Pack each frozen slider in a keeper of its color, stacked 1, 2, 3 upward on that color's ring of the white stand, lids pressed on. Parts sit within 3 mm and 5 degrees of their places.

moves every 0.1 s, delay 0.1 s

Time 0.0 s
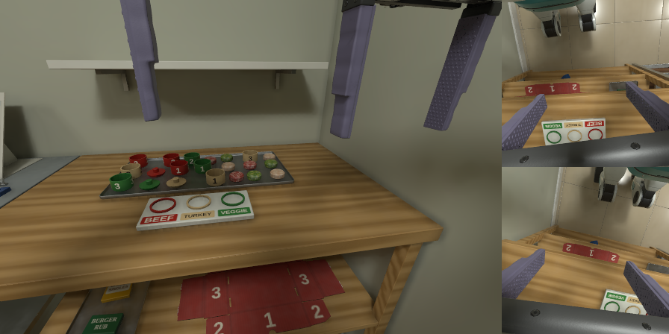C525 R545521314500600500403500476128e595486268 L464514293500600500403500475128e433476231

hold
B500500505
B500500517
B500500532
B500500547
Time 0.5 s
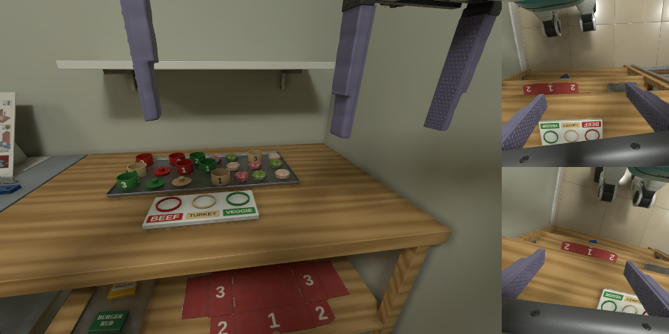C525 R545521314500600500403500476128e596486267 L464514293500600500403500475128e433476232

R498500500 L499500500 B500500559
L499500499 B500500566
B500500568
R500500500 B500500566
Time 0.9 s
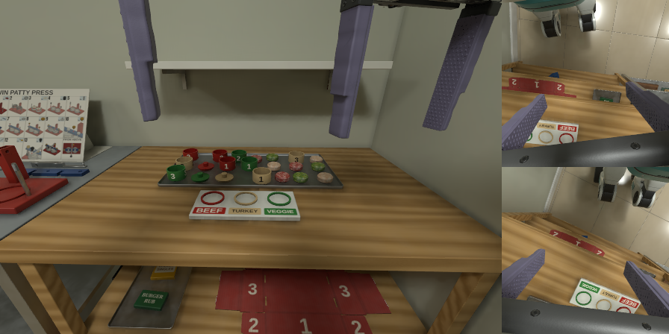C525 R544521314500600500403500476128e595486268 L464514293500600500403500475128e433476231

L500500500 B500500559
B500500549
B500500536
R501500500 L501500500 B500500520
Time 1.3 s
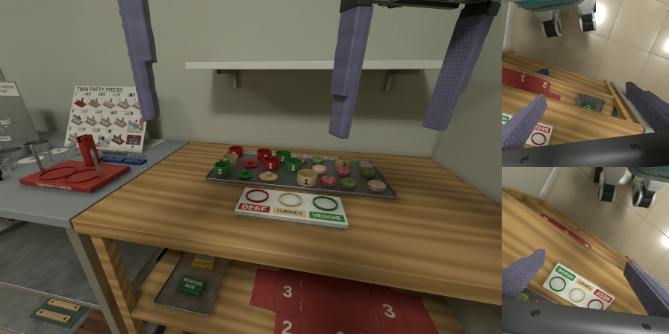C525 R544521314500600500403500476128e595486268 L464514293500600500403500475128e433476231

B503500506
R502500500 L502500501 B512500500
B526500499
B540500500
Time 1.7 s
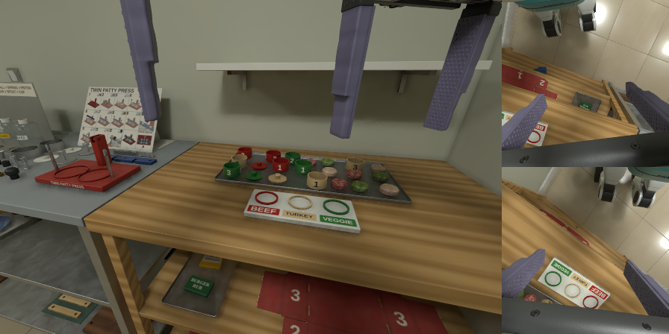C524 R545521314500600500403500476128e595486267 L464514293500600501403500475128e433476231

B551500500
B557500500
B559500500
B557500500
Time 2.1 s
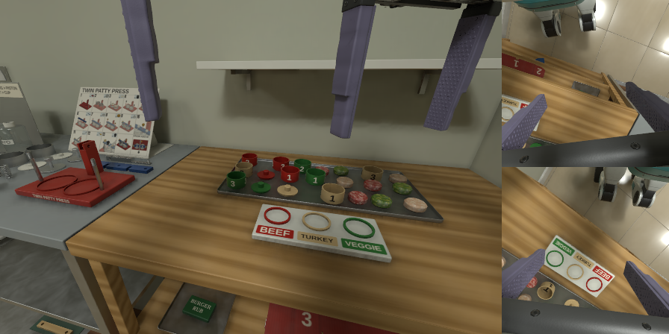C525 R545521314500600500403500476128e595486268 L464514293500600500403500475128e433476231

B551500500
B541500500
B528500500
B514500500
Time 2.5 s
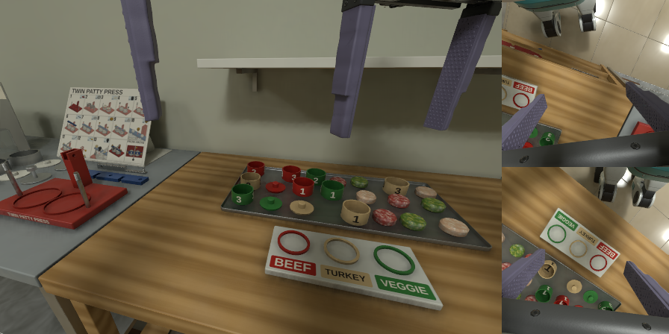C525 R545521314500600499403500476128e595486267 L464514293500600500403500475128e433476231

B503500496
B499500485
B499500470
R501500500 B500500455
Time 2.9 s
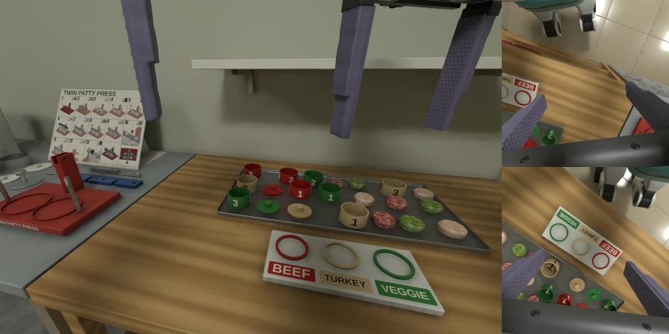C525 R545521314500600500403500476128e595486268 L464514293500600500403500475128e433476232

B500500444
R501500499 L501500500 B500500436
B501500431
R501500500 B501500429
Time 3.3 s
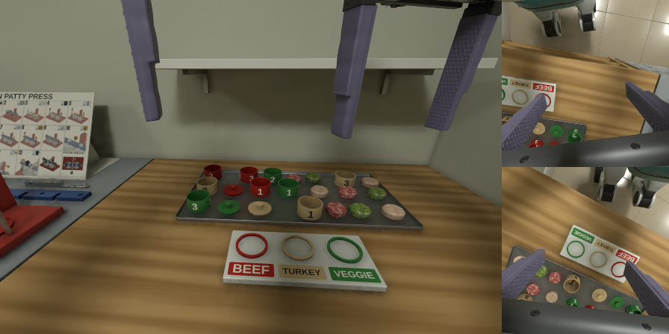C525 R545521313500600500403500476128e595486268 L464514293500600500403500475128e433476232

B500500431
B500500437
B500500447
R499500501 B500500459
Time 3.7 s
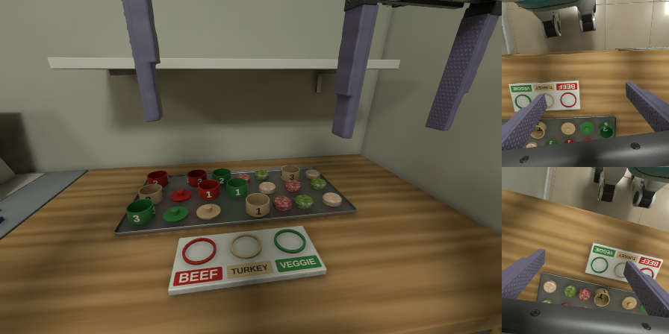C525 R545521313500600500403500476128e595486268 L464514293500600500403500475128e433476232

B500500472
R499500500 B500500487
R498500500 L499500499
hold
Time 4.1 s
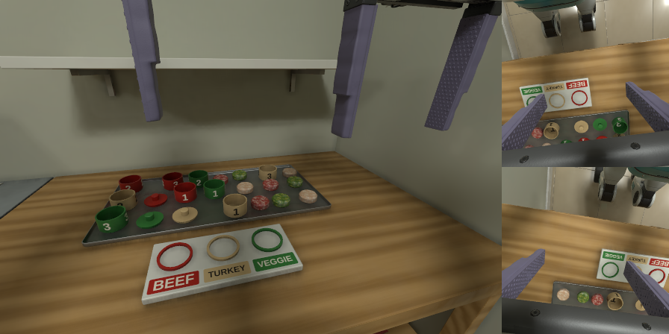C525 R545521313500600500403500476128e595486268 L464514293500600500403500475128e433476232

hold
hold
hold
R500497500 L500497500
R500491500e500491500 L500491500e500491500
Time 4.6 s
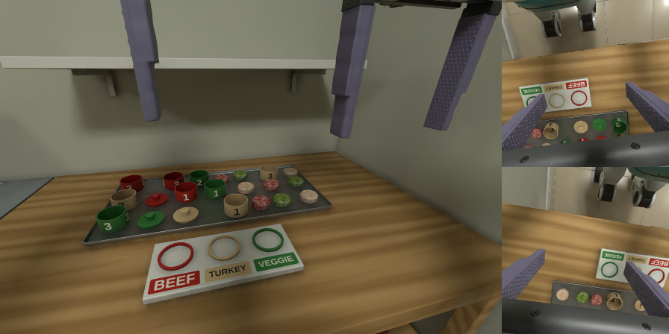C525 R545521313500600500403500476128e595486268 L464514293500600500403500475128e433476231

R500485500e501483500 L500485500e499483499
R500479500e500479500 L500479500e500479500
R500475500e498478500 L500475500e502480502
R500475500e498478500 L500475500e502480502
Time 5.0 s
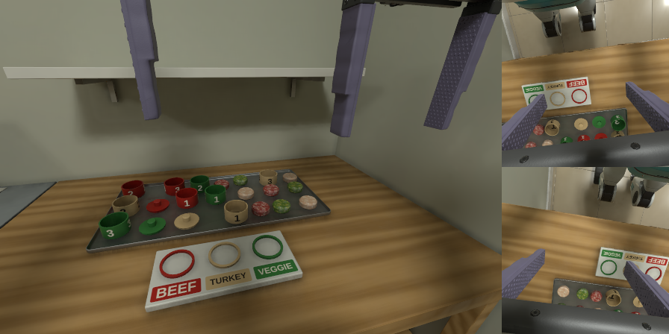C525 R545521314500600500403500476128e595485268 L464513293500600500403500475128e433476231

R500478500e499479500 L500478500e500480501
R500480500e500480500 L500480500e500480500
R500481500e501480500 L500481500e500480499
R500481500e501480500 L500481500e500480499
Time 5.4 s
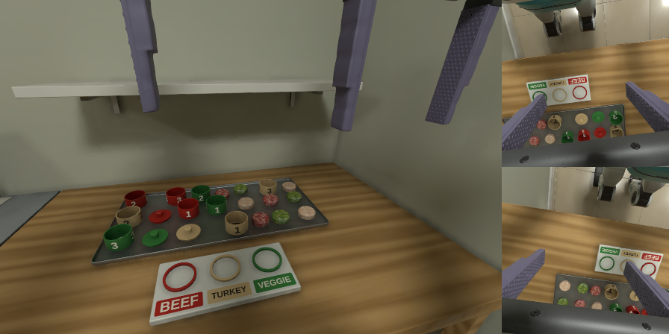C525 R545519314500600500403500476128e594484268 L464512293500600500403500475128e434475232

R500480500e500480500 L500480500e500480500
R500480500e500480500 L500480500e500480500
R500480500e500480500 L500480500e500480500
R500481500e501480500 L500481500e499480500
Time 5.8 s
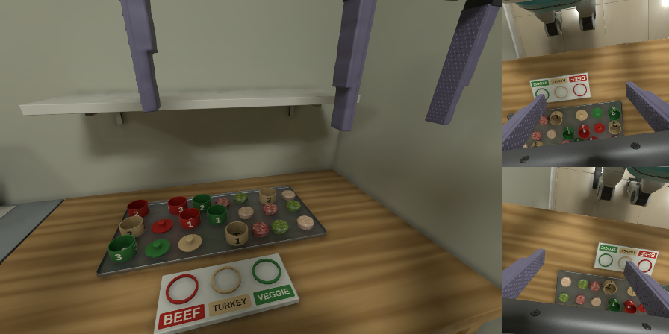C525 R545519314500600500403500476128e594485268 L464512293500600500403500475128e434476232

R500484500e502481500 L500483500e498479499
R500489500e504484500 L500489500e497481498
R500495500 L500495500
hold
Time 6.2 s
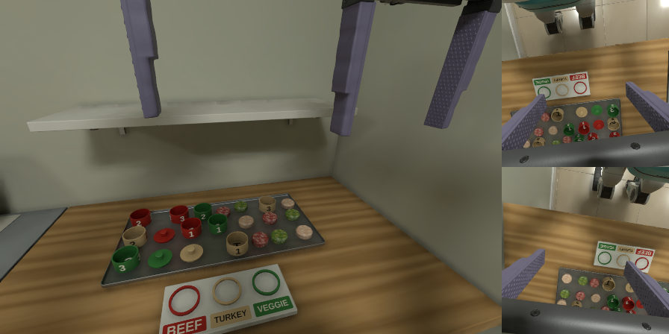C525 R545521313500600500403500476128e595486268 L464514293500600500403500475128e433476231

hold
hold
hold
L500500500
L498501501500498500500
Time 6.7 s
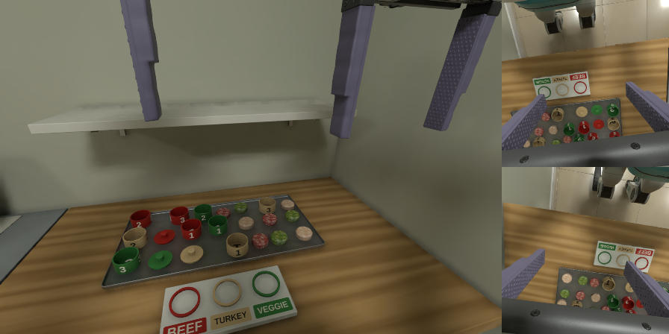C525 R544521313500600500403500476128e595486268 L464514293500600500403500475128e433476231

L496503502500496500500
L494505503500493500500e492502502
L491508504500491500500e488504504
L488510505499488499500e486505504
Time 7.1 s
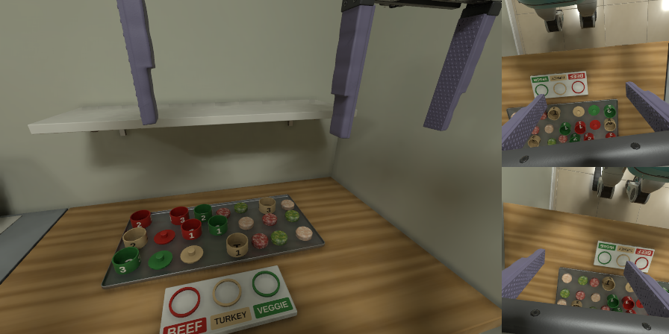C525 R544521313500600500403500476128e595486268 L462516294500600500405500468128e430477232

L487512505499485499500e484506505
L485514506500482500500e480507505
L483517507500480500500e478508505
L481519508500478500500e476510505
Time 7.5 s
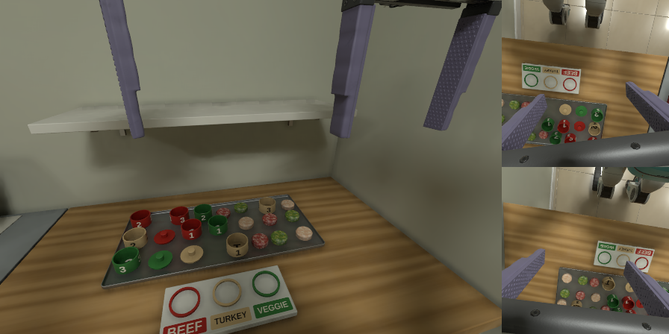C525 R544521313500600500403500476128e595486268 L456521296501600499416500446128e421480234

L480521508501476500500e474513505
L480522508501475499500e473515504
L479523508502473499500e472517504
L479524508502471499500e470518503
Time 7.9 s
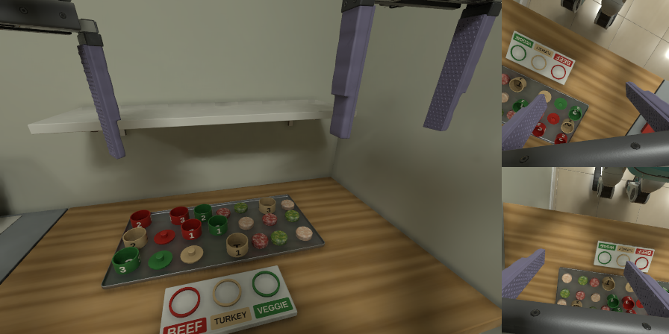C525 R544521313500600500403500476128e595486268 L449530299502600501437501422128e413485236

L479525508503470498500e470520502
L479526508504469497500e470522500
L479526507504468497500e471524498
L480525507504468496500e472525497
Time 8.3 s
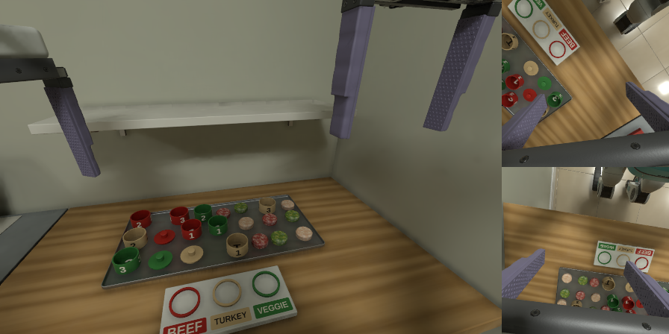C525 R544521313500600500403500476128e595486268 L438542303503600507484508402128e396496236

L481524508505468496500e473526496
L481523507506467495500e474526494
L482522506506467494500e476526491
L482520506507468493500e478527490
